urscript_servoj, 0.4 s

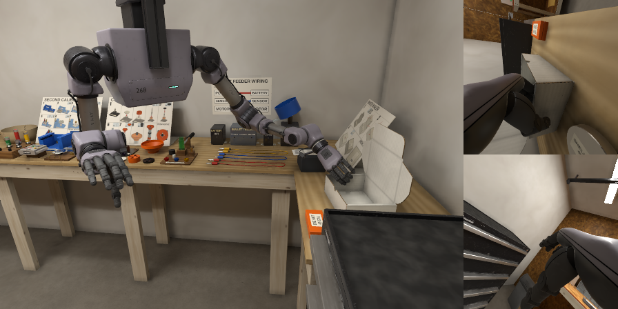R joints -14 2 137 0 -41 0, 475 -277 239, 71 -2 -70, 70 3 71, 96, tips 15 -12 123, 26 105 124, 5 106 125, -16 106 122, -40 102 103. L joints -5 39 95 36 -33 -55, 525 522 53, 49 50 -71, -72 70 -1, 21, tips 15 -29 124, 22 -65 125, 5 -65 125, -12 -65 122, -32 -66 110. Torso joints 633. Base. Camera 1084 -409 535, -76 55 -35, 59 81 -2
servoj([-0.2393, 0.0399, 2.3931, -0.0011, -0.7116, 0.0006]) # right
rq_move(0) # right
set_thumb([0.015, -0.012, 0.123]) # right
set_index([0.026, 0.105, 0.124]) # right
set_middle([0.005, 0.106, 0.125]) # right
set_ring([-0.016, 0.106, 0.122]) # right
set_little([-0.040, 0.102, 0.103]) # right
servoj([-0.0818, 0.6803, 1.6567, 0.6256, -0.5835, -0.9602]) # left
rq_move(200) # left
set_thumb([0.015, -0.029, 0.124]) # left
set_index([0.022, -0.065, 0.125]) # left
set_middle([0.005, -0.065, 0.125]) # left
set_ring([-0.012, -0.065, 0.122]) # left
set_little([-0.032, -0.066, 0.110]) # left
set_torso([0.633])
set_base([0.000, 0.000, 0.0000])

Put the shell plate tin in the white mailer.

servoj([-0.0881, 0.7003, 1.6807, 0.6212, -0.5956, -0.9315]) # left
rq_move(175) # left
set_thumb([0.015, -0.025, 0.124]) # left
set_index([0.022, -0.068, 0.125]) # left
set_middle([0.005, -0.069, 0.125]) # left
set_ring([-0.012, -0.069, 0.122]) # left
set_little([-0.033, -0.069, 0.110]) # left
set_base([0.000, 0.000, 0.0001])
